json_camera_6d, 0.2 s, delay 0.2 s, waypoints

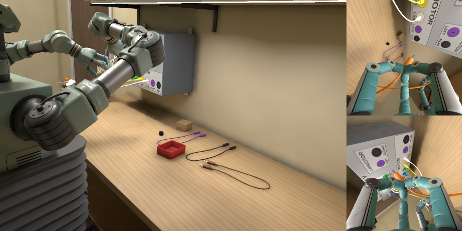R -197 -255 1297, 27 31 91, -84 54 7, 1, tips 0 -7 130, 9 3 133, -9 3 133. L -285 -197 1328, 80 48 35, 26 -81 52, 1, tips 0 6 130, 8 -4 132, -9 -4 132. Base. Camera 533, 5 -95 -31
{"right": {"position": [-0.197, -0.255, 1.297], "rotation": [0.467, 0.785, -0.407, -0.841, 0.537, 0.070], "gripper": 0.001, "thumb": [0.000, -0.007, 0.130], "index": [0.009, 0.003, 0.133], "middle": [-0.009, 0.003, 0.133]}, "left": {"position": [-0.285, -0.197, 1.328], "rotation": [-0.533, 0.331, 0.779, 0.260, -0.812, 0.523], "gripper": 0.001, "thumb": [0.000, 0.006, 0.130], "index": [0.008, -0.004, 0.132], "middle": [-0.009, -0.004, 0.132]}, "base": [0.000, 0.000, 0.000]}

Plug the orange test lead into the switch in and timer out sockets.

{"right": {"position": [-0.199, -0.256, 1.298], "rotation": [0.475, 0.781, -0.405, -0.838, 0.542, 0.062], "gripper": 0.000, "thumb": [0.000, -0.001, 0.127], "index": [-0.006, -0.003, 0.122], "middle": [0.005, -0.003, 0.122]}, "left": {"position": [-0.287, -0.197, 1.330], "rotation": [-0.532, 0.335, 0.778, 0.258, -0.811, 0.525], "gripper": 0.000, "thumb": [0.000, 0.000, 0.126], "index": [-0.006, 0.003, 0.121], "middle": [0.003, 0.002, 0.122]}, "base": [0.016, 0.064, 0.000]}
